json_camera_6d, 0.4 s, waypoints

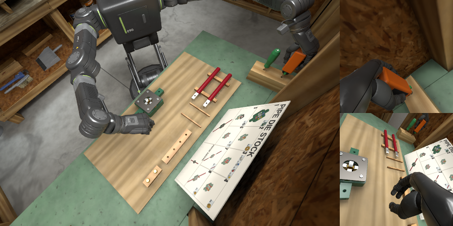R -109 59 660, 10 40 91, 94 -35 5, 15, tips 15 32 124, 24 62 125, 6 62 125, -10 40 66, -22 39 59. L 518 -208 672, 11 46 88, -69 -60 40, 36, tips 16 -21 124, 22 -72 126, 4 -71 125, -12 -68 120, -28 -68 109. Base. Camera 742, -10 -40 -91
{"right": {"position": [-0.109, 0.059, 0.660], "rotation": [-0.336, -0.848, 0.411, 0.936, -0.348, 0.048], "gripper": 0.015, "thumb": [0.015, 0.032, 0.124], "index": [0.024, 0.062, 0.125], "middle": [0.006, 0.062, 0.125], "ring": [-0.010, 0.040, 0.066], "little": [-0.022, 0.039, 0.059]}, "left": {"position": [0.518, -0.208, 0.672], "rotation": [-0.711, 0.655, -0.255, -0.694, -0.597, 0.401], "gripper": 0.036, "thumb": [0.016, -0.021, 0.124], "index": [0.022, -0.072, 0.126], "middle": [0.004, -0.071, 0.125], "ring": [-0.012, -0.068, 0.120], "little": [-0.028, -0.068, 0.109]}, "base": [0.000, 0.000, 0.000]}

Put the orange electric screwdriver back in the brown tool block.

{"right": {"position": [-0.110, 0.059, 0.660], "rotation": [-0.336, -0.848, 0.410, 0.936, -0.348, 0.049], "gripper": 0.016, "thumb": [0.015, 0.031, 0.124], "index": [0.024, 0.063, 0.125], "middle": [0.006, 0.063, 0.125], "ring": [-0.010, 0.040, 0.065], "little": [-0.021, 0.039, 0.059]}, "left": {"position": [0.518, -0.208, 0.674], "rotation": [-0.711, 0.655, -0.256, -0.695, -0.599, 0.397], "gripper": 0.021, "thumb": [0.016, -0.058, 0.111], "index": [0.021, -0.051, 0.119], "middle": [0.003, -0.062, 0.123], "ring": [-0.011, -0.062, 0.118], "little": [-0.028, -0.068, 0.109]}, "base": [0.000, 0.001, -0.001]}
